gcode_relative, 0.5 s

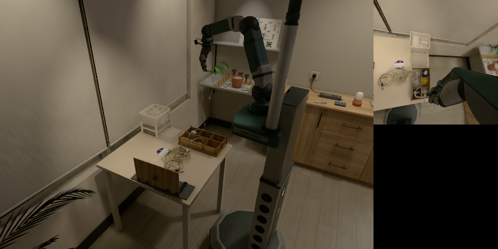R 516 -158 619, -44 37 -82, 64 -51 -57, 0, tips 14 43 125, 23 48 125, 8 51 126. Base. Camera -329 1239 1151, 50 -70 -51, -82 -58 0

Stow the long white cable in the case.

G91 G1 X-2.1 Y46.9 Z-66.0 A1.1 B0.1 C-28.5 S0.0
